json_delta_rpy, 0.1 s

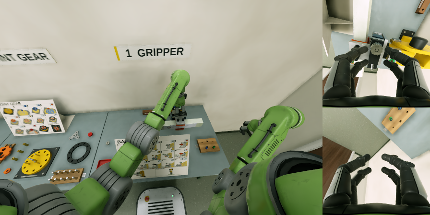R 353 -520 1064, 22 -26 -94, 77 64 0, 24, tips 19 -20 147, 18 20 147, -18 20 147, -18 -20 146. L 546 -149 1068, 4 -6 -100, 98 18 3, 37, tips 19 27 146, 18 -27 146, -18 -27 147, -18 27 146. Base. Camera 111 -9 1613, 65 -6 -76, -9 -100 0

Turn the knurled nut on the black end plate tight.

{"left": {"position": {"x": 3.2, "y": 2.0, "z": 0.5}, "rotation": {"roll": -0.4, "pitch": 0.2, "yaw": 12.3}}}
